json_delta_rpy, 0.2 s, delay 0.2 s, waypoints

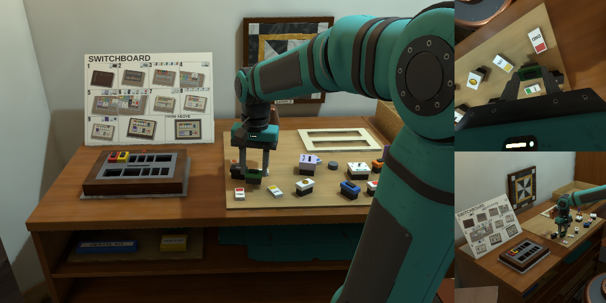R 455 181 838, 0 0 -100, 10 100 0, 44. Camera -379 145 1318, 88 11 -46, 12 -99 -1

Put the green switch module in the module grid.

{"arm": {"position": {"x": 21.3, "y": 120.6, "z": 56.1}, "rotation": {"roll": -0.3, "pitch": -0.2, "yaw": -23.4}, "grip": 0.31}}
